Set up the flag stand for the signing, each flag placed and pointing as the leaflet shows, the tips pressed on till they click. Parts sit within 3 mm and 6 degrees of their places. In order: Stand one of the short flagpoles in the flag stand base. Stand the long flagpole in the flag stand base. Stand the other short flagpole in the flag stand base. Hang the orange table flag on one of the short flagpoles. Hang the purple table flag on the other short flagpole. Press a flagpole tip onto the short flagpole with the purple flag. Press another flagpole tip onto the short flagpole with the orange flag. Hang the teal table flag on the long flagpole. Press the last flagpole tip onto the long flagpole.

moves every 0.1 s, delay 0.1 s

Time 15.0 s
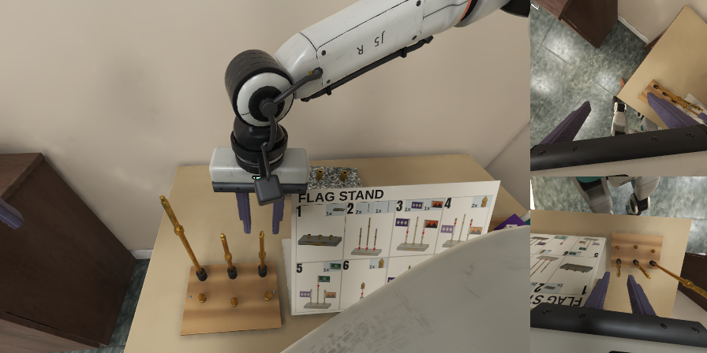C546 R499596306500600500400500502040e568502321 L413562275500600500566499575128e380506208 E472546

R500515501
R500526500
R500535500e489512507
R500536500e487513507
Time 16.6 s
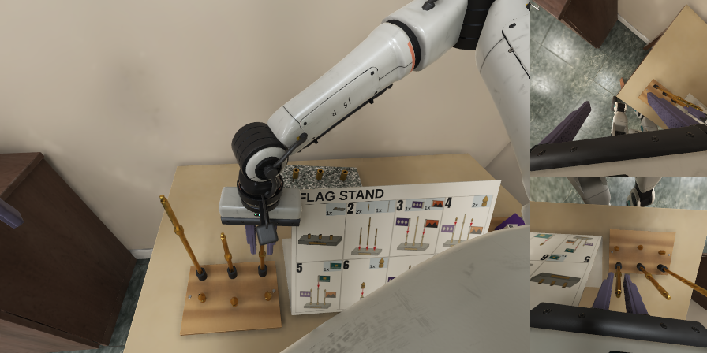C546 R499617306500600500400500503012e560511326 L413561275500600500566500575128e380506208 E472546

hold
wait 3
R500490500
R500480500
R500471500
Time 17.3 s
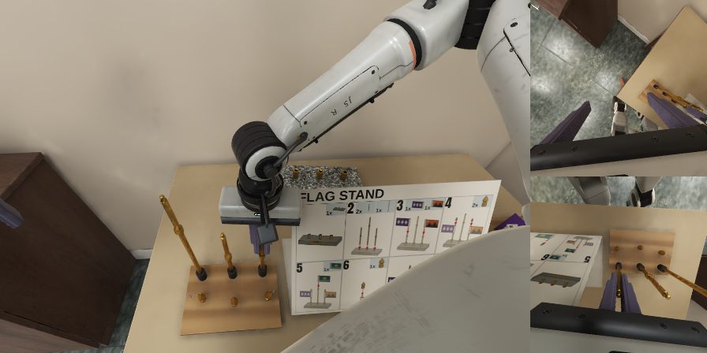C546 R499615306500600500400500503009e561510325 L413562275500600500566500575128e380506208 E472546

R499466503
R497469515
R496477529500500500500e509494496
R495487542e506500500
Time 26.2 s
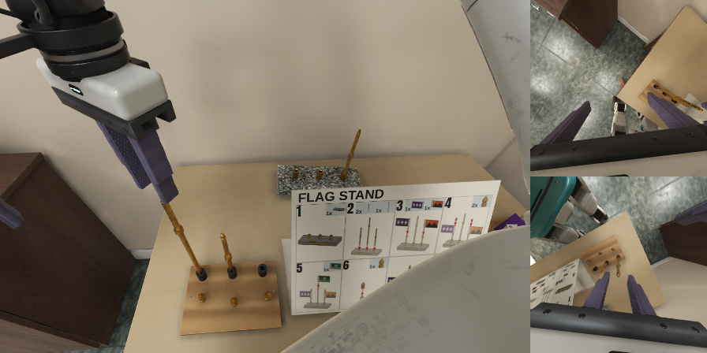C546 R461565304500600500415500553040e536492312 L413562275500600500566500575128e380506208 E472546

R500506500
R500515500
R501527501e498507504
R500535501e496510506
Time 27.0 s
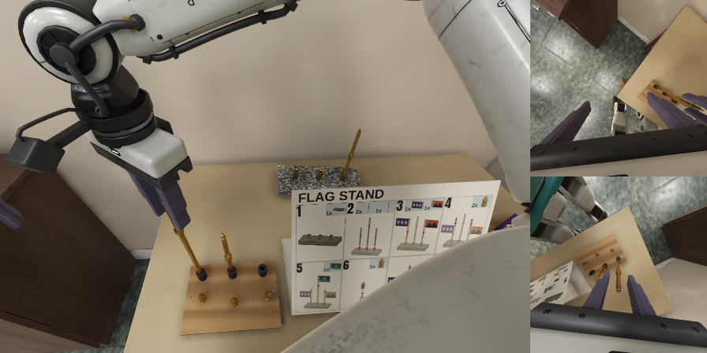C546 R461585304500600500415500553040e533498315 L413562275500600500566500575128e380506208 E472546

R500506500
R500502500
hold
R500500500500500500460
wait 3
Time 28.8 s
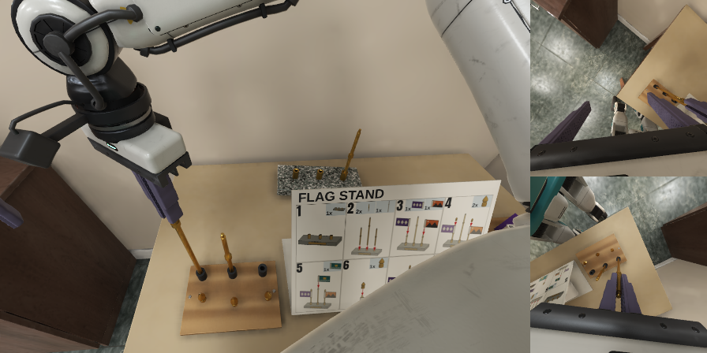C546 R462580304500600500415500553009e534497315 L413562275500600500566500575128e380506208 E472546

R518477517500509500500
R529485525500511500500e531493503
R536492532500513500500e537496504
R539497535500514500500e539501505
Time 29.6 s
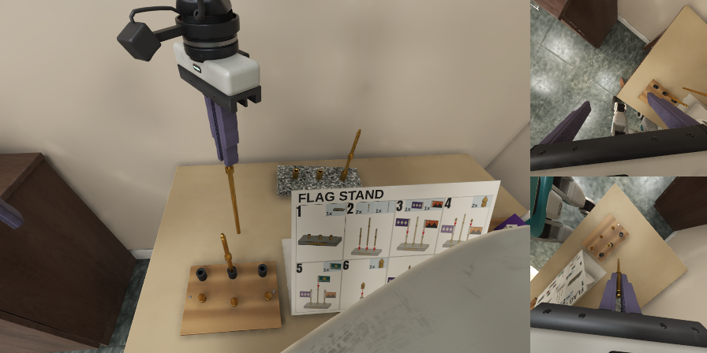C546 R486569327499600500437500577009e561494317 L413562275500600501566499575128e379506208 E472546

R539500536500513500500e530508499
R539500535501514500500
R539500535501514499500
R539501535500514499500
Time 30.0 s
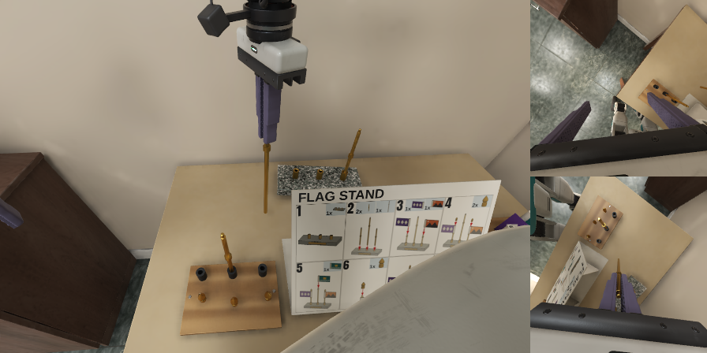C546 R504569342499600500454500589009e575498317 L413562275500600501566499575128e380506208 E472546

R539501536500514500500
R539500536500514500500e519515501
R540500536500513499500
R539501535501513499500
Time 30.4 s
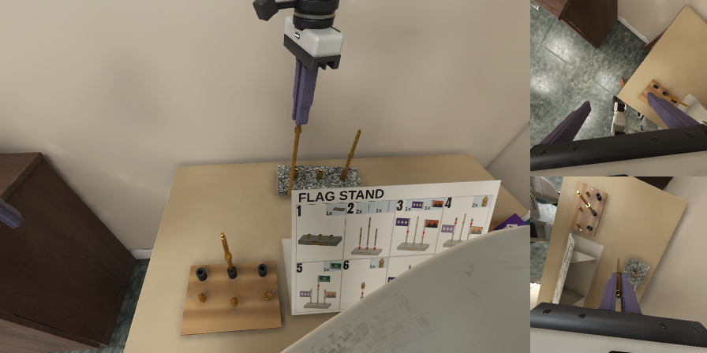C546 R521570358499600499474500597009e584504317 L413562275500600501566499575128e380506208 E472546

R538501535501514499500
R536500533501513500500
R531500529501511500500
R523500521501508499500
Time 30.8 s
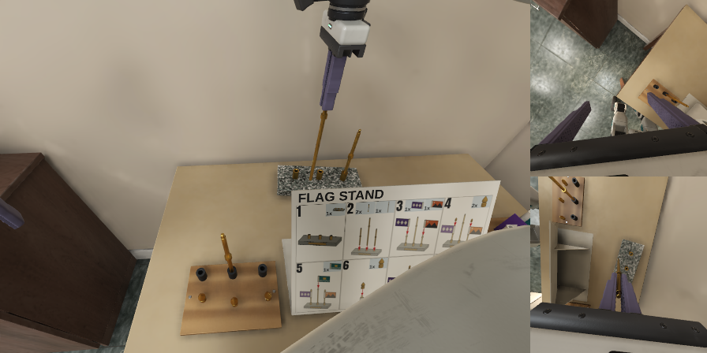C546 R538570373499600500494500600009e588508317 L413562275500600501566499575128e380506208 E472546

R513500512500505499500
R505500505
hold
hold
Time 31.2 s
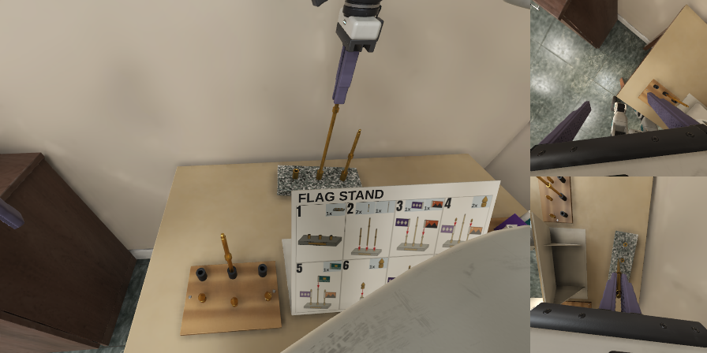C546 R545570380500600499503501600009e587509318 L413562275500600501566499575128e380506208 E472546

R500499500
hold
R501501502
R501502504
R501502505
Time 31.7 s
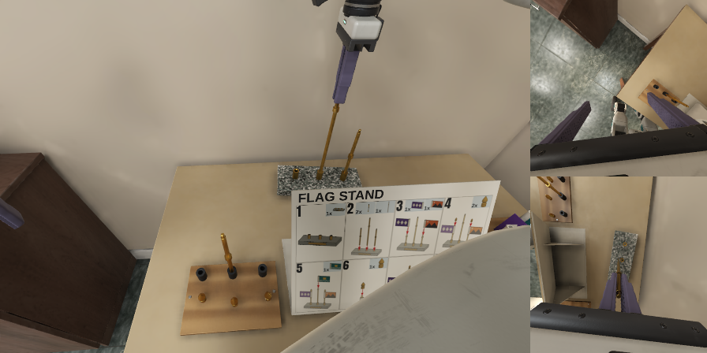C546 R545570380500600500503500600009e587510318 L413562275500600501566499575128e380506208 E472546

R501501506
R501501506
R501502505
R501503504
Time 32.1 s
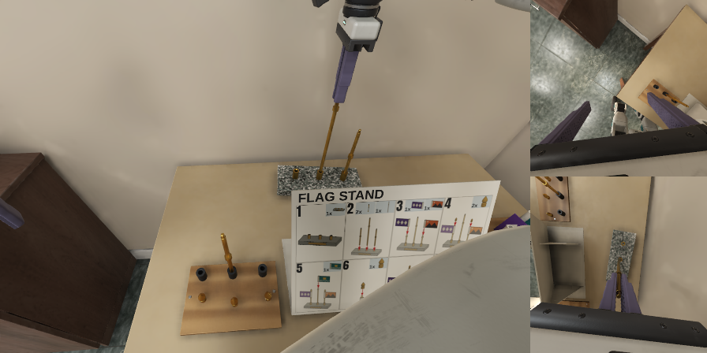C546 R545571382500600500503500600009e585510319 L413562275500600501566500575128e380506208 E472546

R501503504
R501503504
R501504502
R501505501
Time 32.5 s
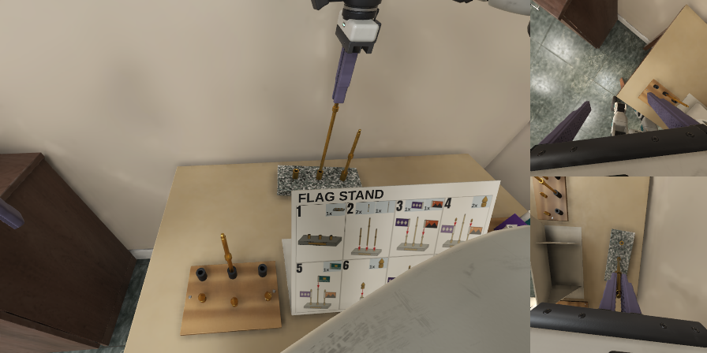C546 R546573384500600500503500600009e584511320 L413562275500600500566500575128e380506208 E472546

R500505500
R500505500
R500505500
R500506500
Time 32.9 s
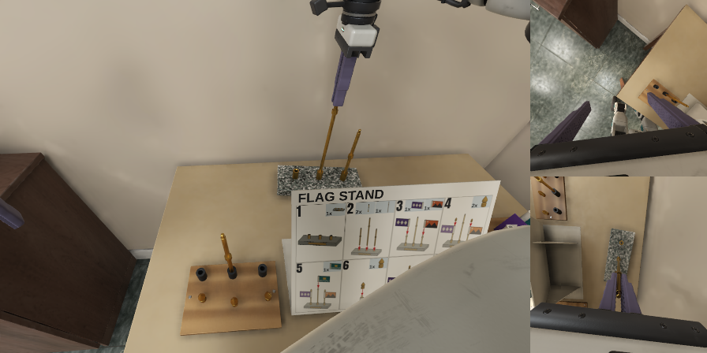C546 R546575384500600500503500600009e584512320 L413562275500600500566499575128e380506208 E472546

R500505500
R500505500
R500505500
R500506500
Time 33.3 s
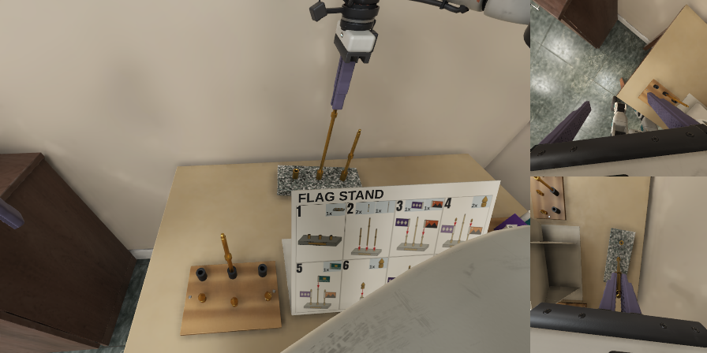C546 R546577384500600500503500600009e585513320 L413562275500600500566499575128e380506208 E472546

R500506500
R500506500
R500505500
R500505500
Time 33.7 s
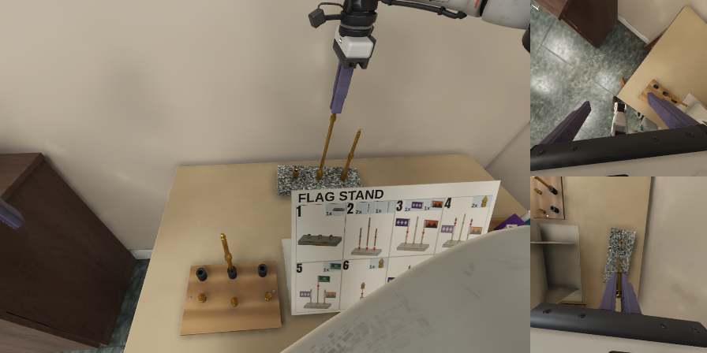C546 R546580384500600500503500600009e585514321 L413562275500600500566499575128e380506208 E472546

R500505500
R500504500
R500502500
hold
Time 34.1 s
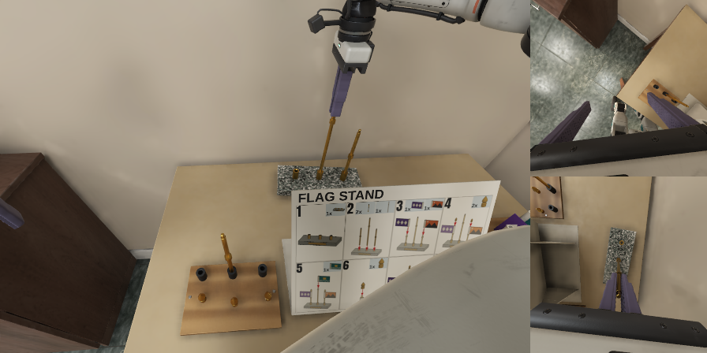C546 R546582384500600500503500600009e586514321 L413562275500600500566499575128e380506208 E472546

hold
R500501500500500500531
R500499500
R500491500
R500480501
R500465500
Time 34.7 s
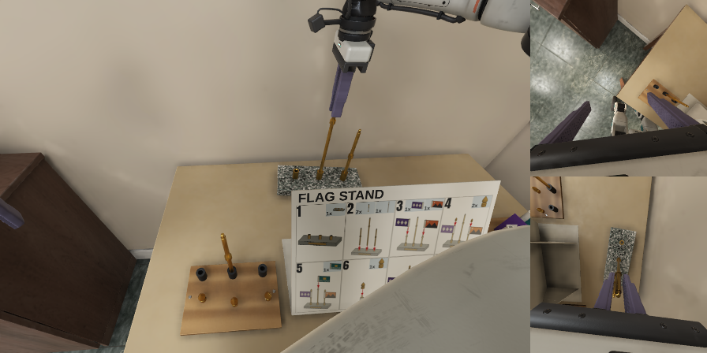C546 R546581384500600500503500600030e585514320 L413562275500600500566500575128e379506208 E472546

R499455499
R497459497
R494470492
R484485481500500500500
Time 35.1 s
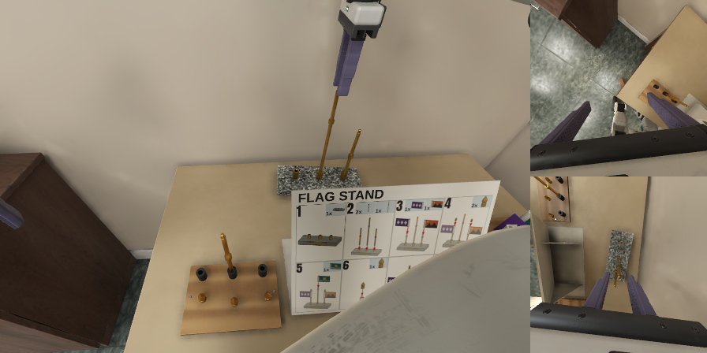C546 R546564384500600500503500600040e583508320 L413562275500600501566499575128e380506208 E472546

R474497469
R468507462
R466513459
R466516459
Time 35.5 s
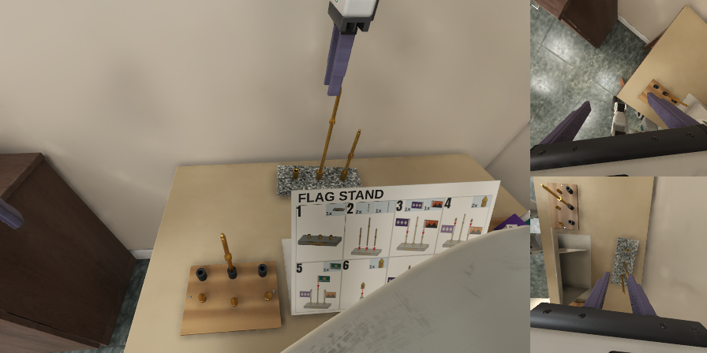C546 R536561372500600501503499600040e586506317 L413562275500600500566500575128e379506208 E472546

R466516459e499496498
R465517459
R465517459
R465517459
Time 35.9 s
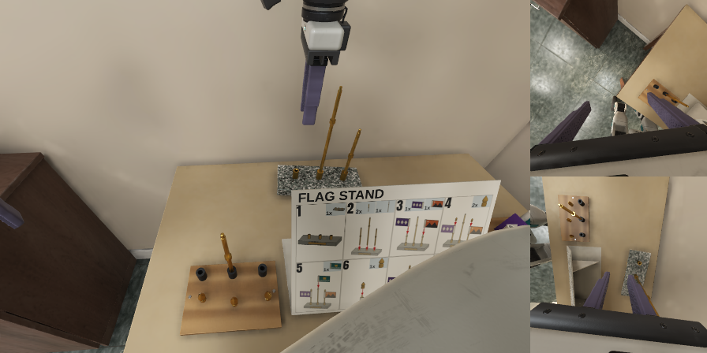C546 R521568354500600501503499600040e586505317 L413562275500600500566500575128e380506208 E472546

R466517459
R466516459e480492504
R466516459e476490503
R466517459
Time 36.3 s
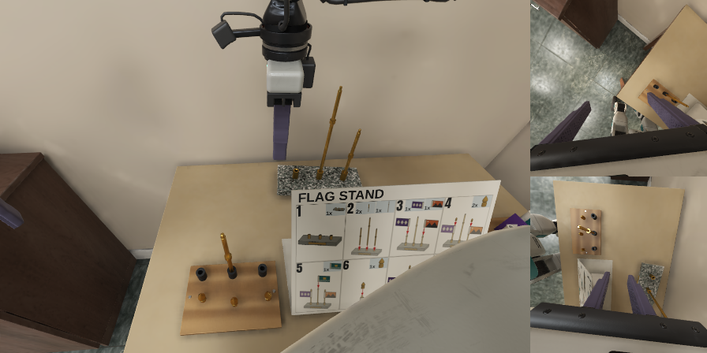C546 R506575336500600501503499600040e578503318 L413562275500600500566500575128e380506208 E472546

R466517460
R466518460
R467520461
R471523465e463498501
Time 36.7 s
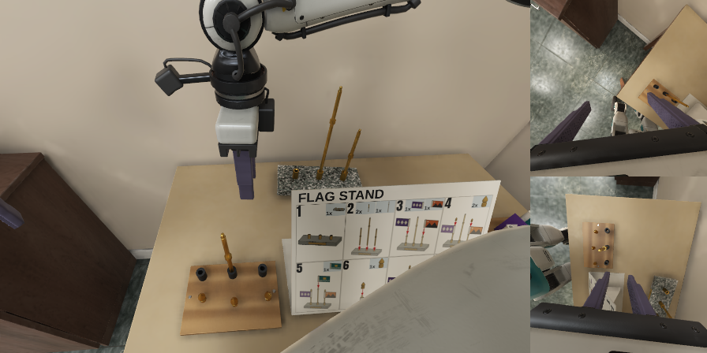C546 R491583318501600500503500600040e564500320 L413562275500600500566500575128e380506208 E472546

R476525472
R485522483
R493516492
R498508498
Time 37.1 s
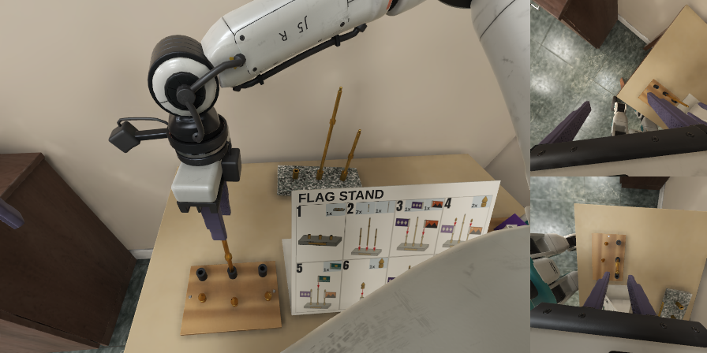C546 R481593306501600500503500600040e549500321 L413562275500600500566500575128e380506208 E472546

hold
hold
R500500500
R500502500
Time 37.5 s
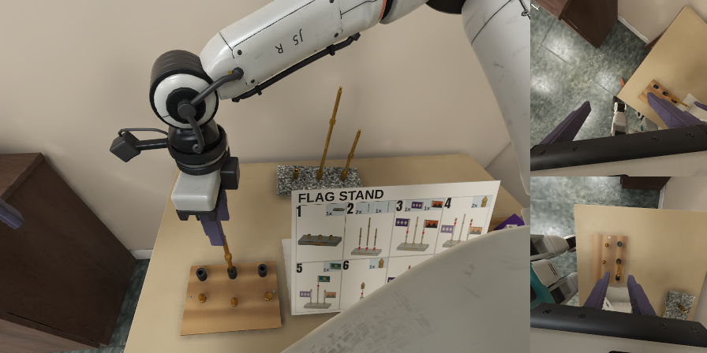C546 R480595305500600500503500600040e548501321 L413562275500600500566499575128e380506208 E472546

R500507501
R501514501
R501526501
R500535500
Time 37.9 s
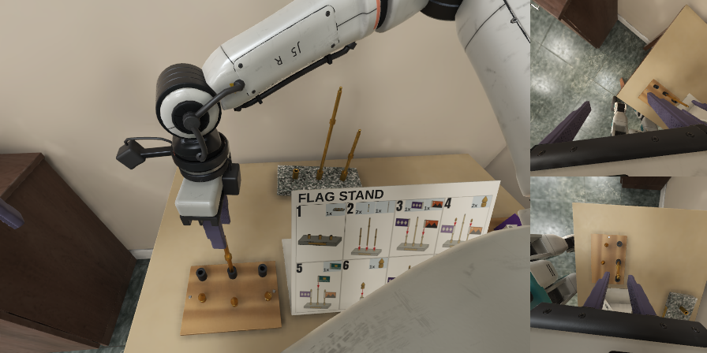C546 R480600305500600500503500600040e548503322 L413562275500600501566499575128e380506208 E472546

R500537500
R500532500e489513503
R500523500
R500514500
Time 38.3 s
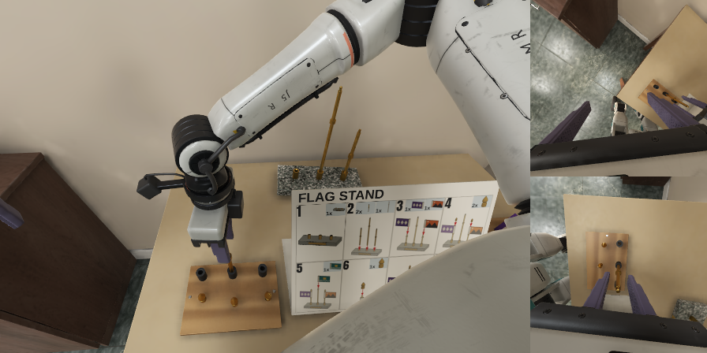C546 R480615305500600500503500600040e543510324 L413562275500600500566500575128e380506208 E472546

R500506500
hold
R500500500
R500500500500500500460
hold
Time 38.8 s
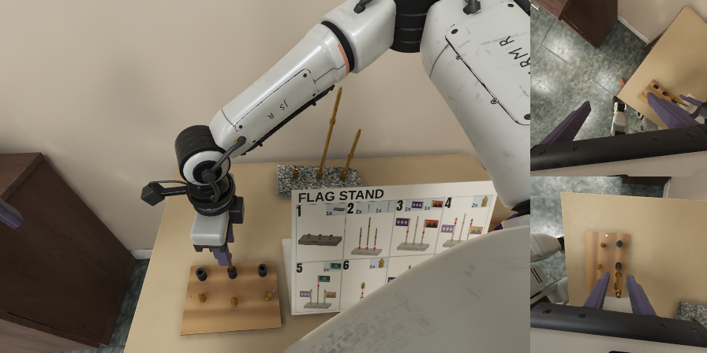C546 R480617305500600500503500600040e542511324 L413562275500600501566499575128e380506208 E472546

hold
hold
hold
hold
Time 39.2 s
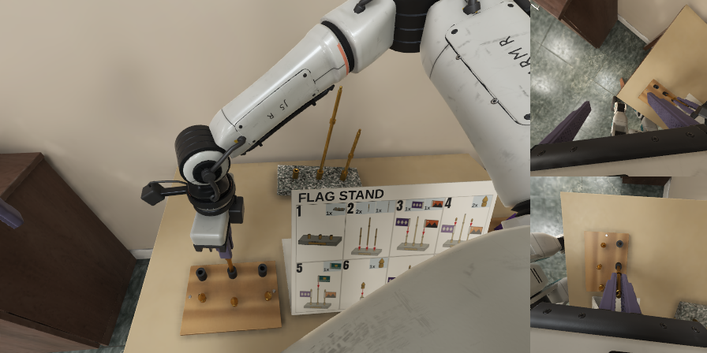C546 R480617305500600500503500600009e542511324 L413562275500600500566500575128e380506208 E472546

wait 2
R500491500
R500481500
R500473500
R501469502
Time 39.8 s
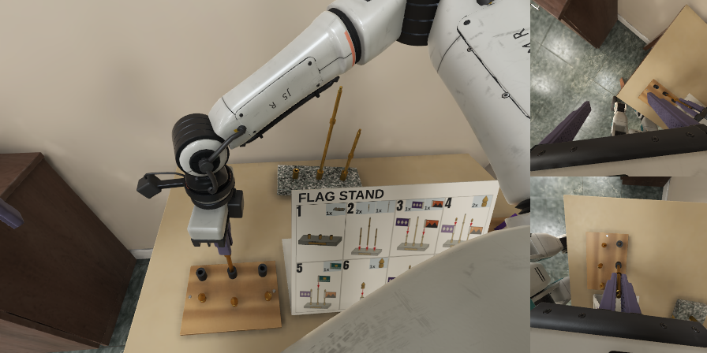C546 R480612305500600500503500600009e543509324 L413562275500600500566500575128e380506208 E472546

R507471511
R514477521
R520485533
R524492542e532502501
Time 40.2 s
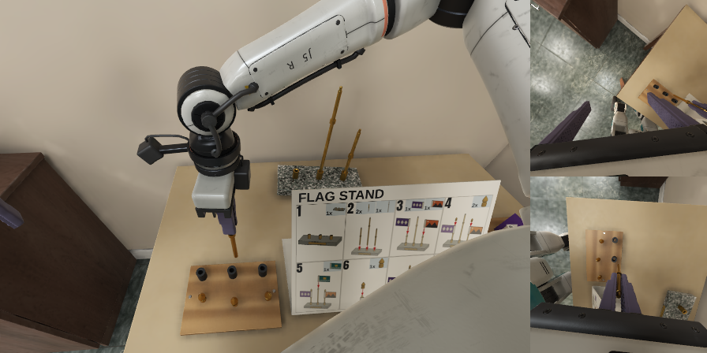C546 R484600312500600500503500600009e552505323 L413562275500600501566499575128e380506208 E472546

R527498545e531505501
R528500545e529508501
R528501545e526509500
R528501546
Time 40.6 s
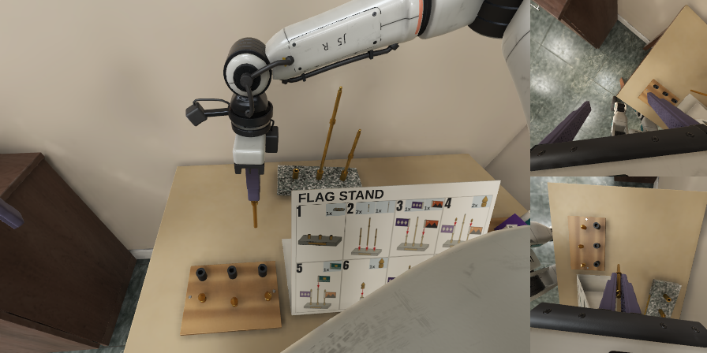C546 R496599331500600499503501600009e566508324 L413562275500600501566499575128e380506208 E472546

R527500546
R527501545
R527501545
R528501545
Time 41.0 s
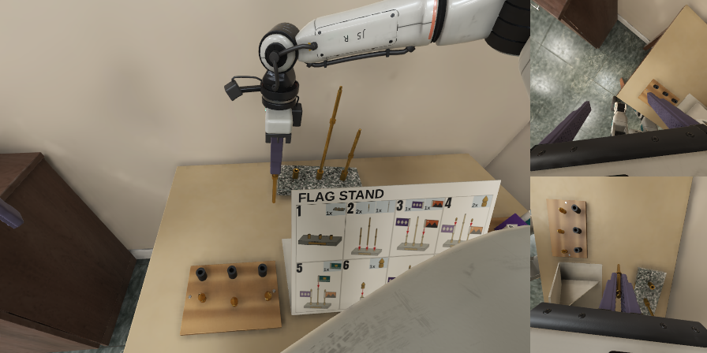C546 R508599352500600499503501600009e575512324 L413562275500600501566499575128e380506208 E472546

R528501546e504506501
R527500545
R524500541
R521500537
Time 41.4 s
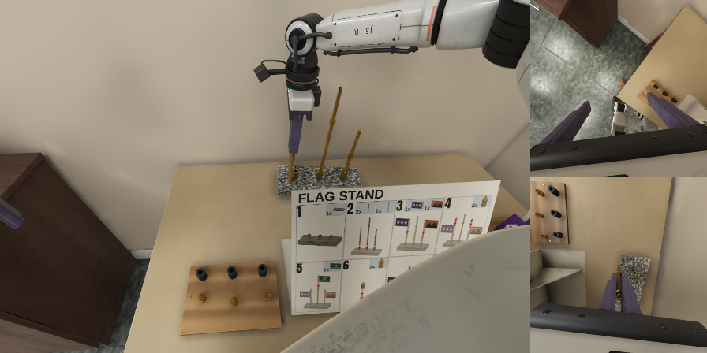C546 R520600371500600499503501600009e577516324 L413562275500600501566499575128e380506208 E472546

R516500527
R509500516
R504500507
hold
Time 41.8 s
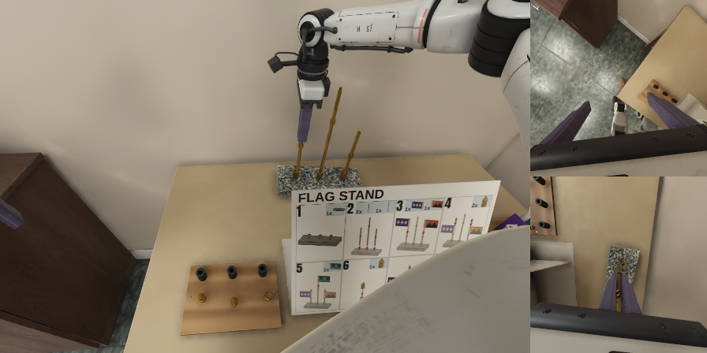C546 R526600382500600500503500600009e575519326 L413562275500600501566500575128e380506208 E472546

hold
hold
R499501502
R499502504
R499502505
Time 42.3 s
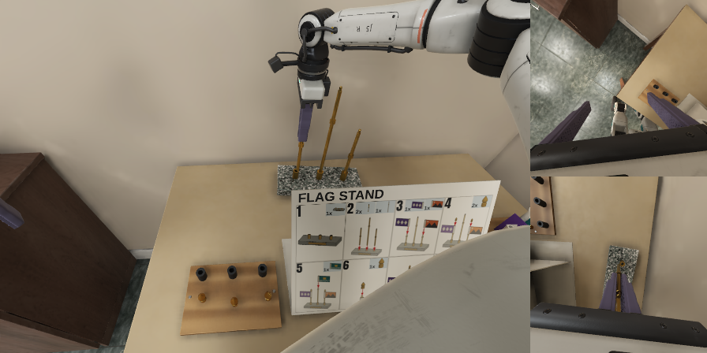C546 R526600382500600500503500600009e574519326 L413562275500600501566499575128e379506208 E472546

R499502505
R499503505
R500503505
R500504504
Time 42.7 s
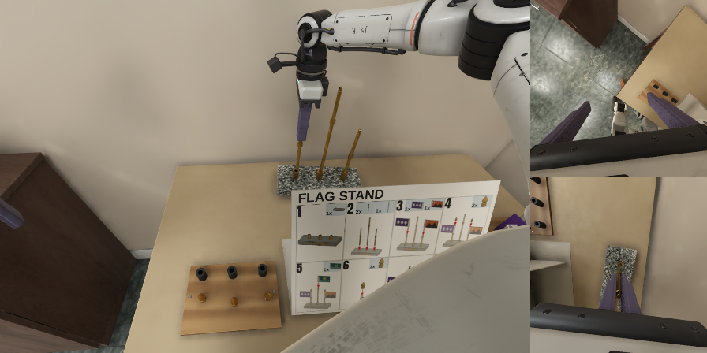C546 R526601384500600500503500600009e572521327 L413562275500600500566500575128e380506208 E472546

R500504503
R500505501
R500505501
R500505500
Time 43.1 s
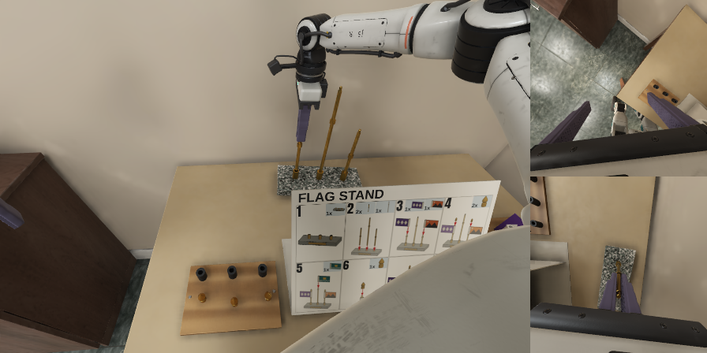C546 R526603385500600500503500600009e571522327 L413562275500600500566500575128e380506208 E472546

R500505500
R500506500501500500500
R500506501
R500506501
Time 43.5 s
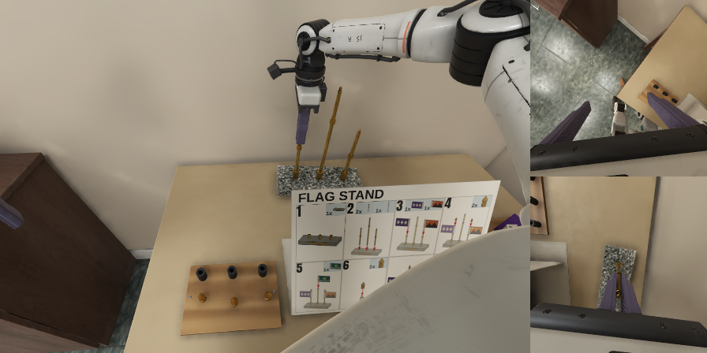C546 R526606385500600500503500600009e571523327 L413562275500600501566499575128e380506208 E472546

R500505501
R500505501
R500506501
R500506501
